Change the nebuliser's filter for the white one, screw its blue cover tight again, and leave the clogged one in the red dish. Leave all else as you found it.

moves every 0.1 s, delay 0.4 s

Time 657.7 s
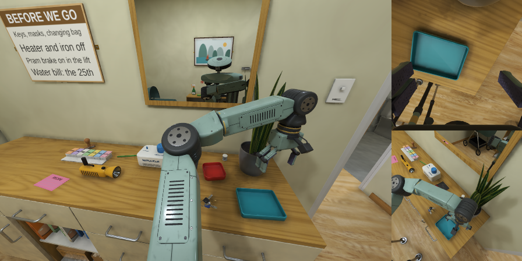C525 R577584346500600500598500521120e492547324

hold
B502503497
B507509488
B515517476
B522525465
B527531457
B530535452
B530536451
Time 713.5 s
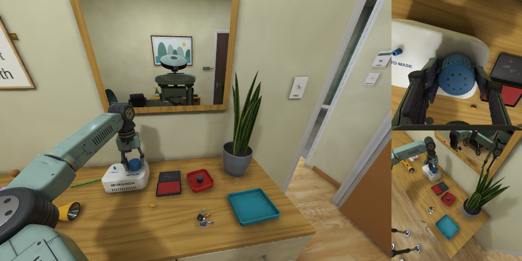C525 R429600370500600500593500536059e420562283

hold
R500500500500477500500
R500500500500454500500
R499500500500444500500
R500500500500445500500
R500500500500445500500
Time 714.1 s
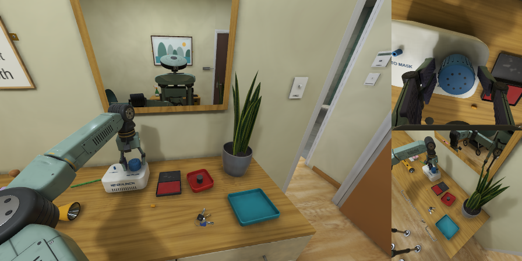C525 R429600370500600500593500536066e420562284

R500500500500444500500
R500500500500443500500
R500500499500444500500e503488497
R500500500500444500500
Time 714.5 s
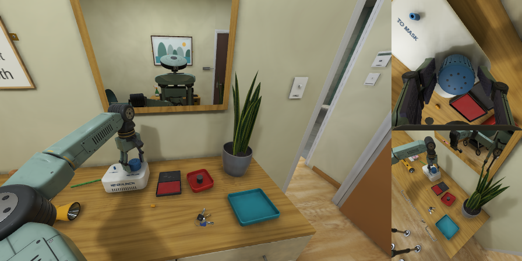C525 R429600370500600500544500590066e421559283

R500500500500444500500
R500500500500445500500
R500500500500444500500
R500499500500444500500e501496497
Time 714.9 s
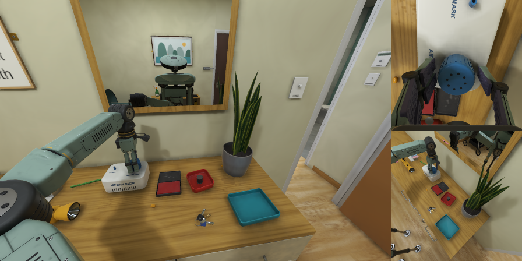C525 R429600370500600500463500593066e422555282

R500499500500444500500e500499499
R500501500500443500500
R500500500500444500500e499502500
R500500500500444500500
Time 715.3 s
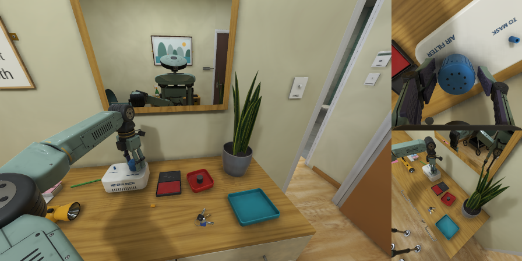C525 R429600370500600500406500535066e423551281

R499501500500445500500e501497499
R500500500500444500500e499502500
R500499500500445500500
R500500500500444500500e500499500
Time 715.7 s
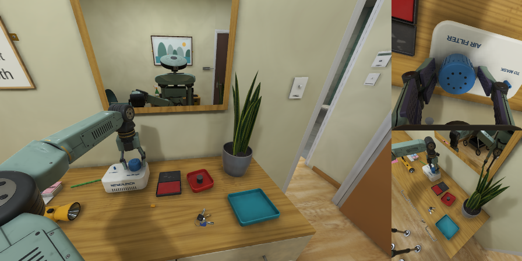C525 R429600370500600500412500453066e423551281

R500500500500445500500e499503502
R500501500500443500500
R500500500500445500474
R500499499500444500500e503492498
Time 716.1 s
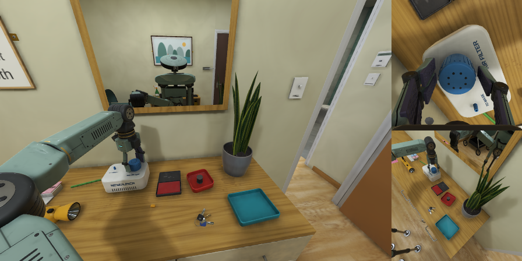C525 R429600370500600500476500403066e423550281

R500499500500447500500
R500501500500467500500
R500500500500488500500
hold
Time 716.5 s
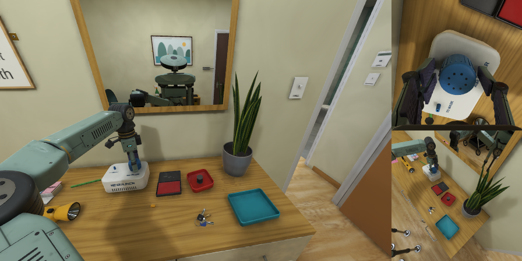C525 R429600370500600500555500416066e424549281

hold
hold
hold
R500500500500501500500
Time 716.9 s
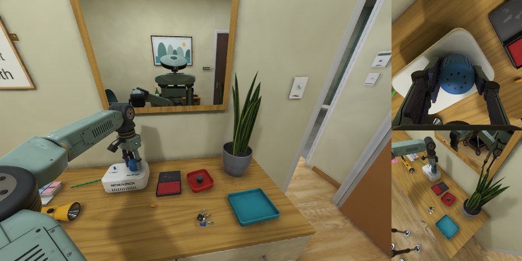C525 R429600370500600500589500454049e425547280

R500500500500505500500
R500500500500524500500
R500500500500544500500
R499501500500554500500
R499501500500555500500
